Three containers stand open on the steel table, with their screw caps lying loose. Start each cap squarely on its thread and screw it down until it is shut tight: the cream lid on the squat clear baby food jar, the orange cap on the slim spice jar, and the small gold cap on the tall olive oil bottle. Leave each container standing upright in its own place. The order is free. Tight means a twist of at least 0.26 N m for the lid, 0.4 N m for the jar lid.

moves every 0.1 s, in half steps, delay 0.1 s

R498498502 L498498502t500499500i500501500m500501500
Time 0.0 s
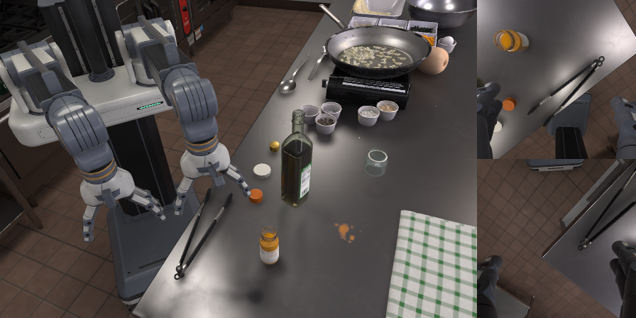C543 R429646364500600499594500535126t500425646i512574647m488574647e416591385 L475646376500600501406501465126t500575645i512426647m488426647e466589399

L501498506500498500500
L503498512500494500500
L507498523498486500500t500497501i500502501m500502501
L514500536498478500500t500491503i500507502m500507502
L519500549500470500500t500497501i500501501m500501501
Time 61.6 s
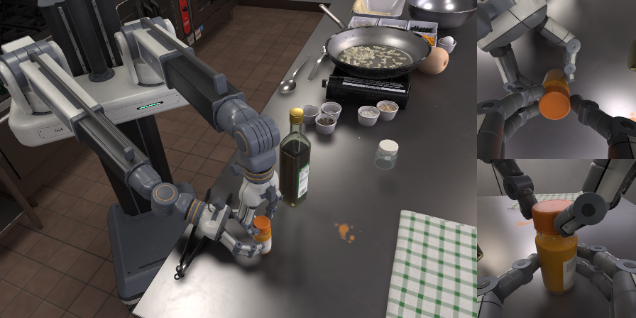C543 R498681376591529471470500405036t500474645i512527646m488528646e425657411 L500668377500600500579500561028t500523644i512479645m488475646e487607399

L502500502500534500500
L502500502500534498500
L502500502500534498500
L502500500500534500500
L502500500500534500500
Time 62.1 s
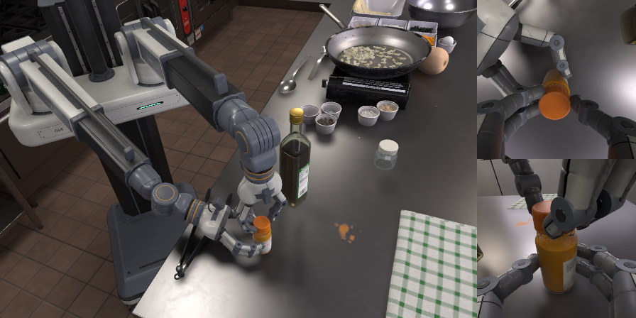C543 R498681376591529471470500405036t500475645i512527646m488528646e425657411 L500668377500600500595500532028t500523644i512479645m488475646e488607399

L502500502502534498500
L502500502502530498500
L502500500500524498500
L502500500500514500500
hold
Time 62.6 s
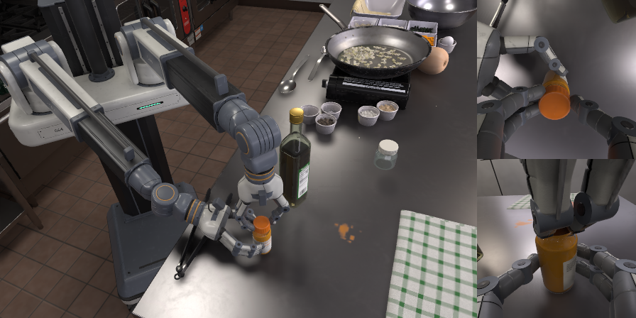C543 R498681376591529471470500405036t500475645i512527646m488528646e425657411 L500668377500600500600500506028t500523644i512479645m488475646e488607399

hold
L500500502500502498500
L502500502500512498500
L502500500500522498500
L502500500500528498500
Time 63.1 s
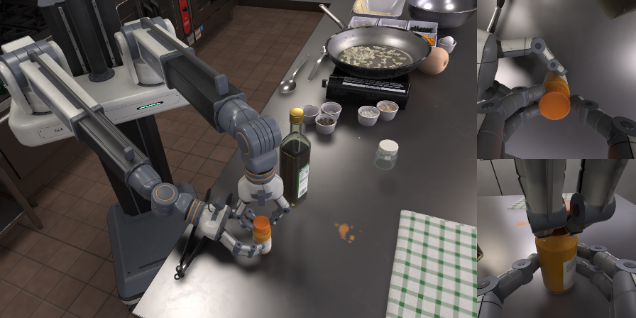C543 R498681376591529471470500405036t500475645i512527646m488528646e425657411 L500668377500600500600500498028t500523644i512479645m488475646e488607399

L502500500500532500500
L502498500500534500500
L502500500500530498500
L500500500500520498500
L500500500500512498500
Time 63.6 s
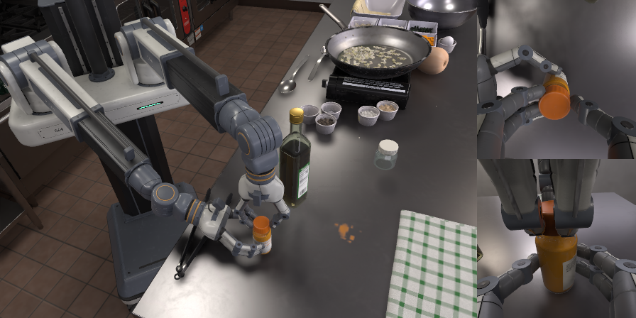C543 R498681376591529471470500405036t500475645i512527646m488528646e425657411 L501668377500600500596500470028t500523644i512479645m488475646e488607398

hold
hold
L502500500500502500500
L502500500500512500500
L502500500500524498500
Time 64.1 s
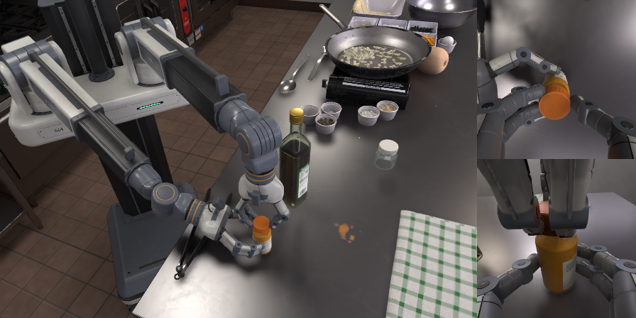C543 R498681376591529471469500405036t500475645i512527646m488528646e425657411 L501668377500600501594500466028t500523644i512479645m488475646e488607398

L500500500500530498500
L500500500500534500500
L500498500498534500500
L502500500498530498500
R498496500500500500500 L498498502500498500500
